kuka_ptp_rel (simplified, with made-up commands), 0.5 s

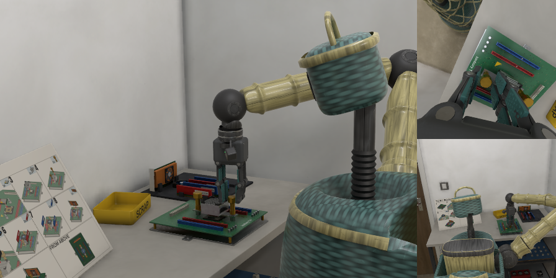R joints 164 55 33 127 -56 -80 123, 524 -302 101, 0 0 -100, 96 27 0, 32. Torso joints 404. Base. Camera -400 1156 642, 55 -81 -22, -83 -56 -3

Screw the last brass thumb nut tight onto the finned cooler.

PTP_REL {A1 -6.38, A2 4.64, A3 8.91, A4 0.11, A5 -2.92, A6 -4.94, A7 -54.19}
